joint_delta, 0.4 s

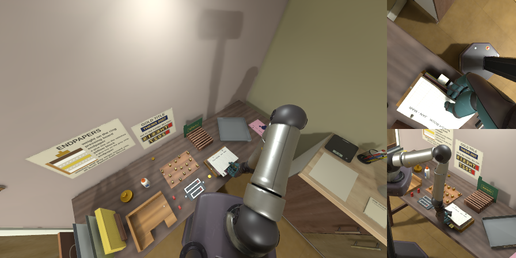R joints 14 67 -2 117 123 22 -8, 426 -9 88, 53 63 -57, -37 -44 -82, 15, tips 15 32 125, 21 62 126, 4 62 125, -12 62 122, -28 64 109. Torso joints 897. Base. Camera 16 171 975, 60 14 -79, 22 -97 0

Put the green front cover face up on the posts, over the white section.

R521503482512484521486499t500500500i500499500m500500500r500500500l500500500 B500500500
